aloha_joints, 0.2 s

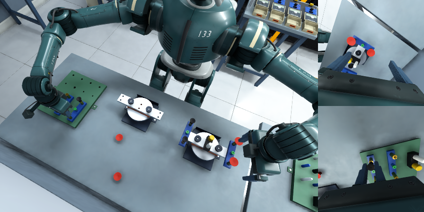R joints 82 55 -84 83 -95 90 28, 515 -351 84, -1 -2 -100, 0 -100 2, 20. L joints 93 70 -76 108 -83 107 -31, 407 346 216, -1 1 -100, 94 33 -1, 110. Torso joints 402. Base. Camera 629 108 757, -44 -15 -89, -43 90 6
[1.625, 1.216, -1.319, 1.890, -1.453, 1.863, -0.536, 1.00, 1.426, 0.957, -1.467, 1.453, -1.665, 1.564, 0.496, 0.18, 0.402, 0.000, 0.000, 0.000]

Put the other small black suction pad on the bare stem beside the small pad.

[1.625, 1.215, -1.319, 1.890, -1.453, 1.863, -0.536, 1.00, 1.416, 0.958, -1.469, 1.455, -1.669, 1.554, 0.497, 0.09, 0.402, 0.000, 0.000, 0.000]
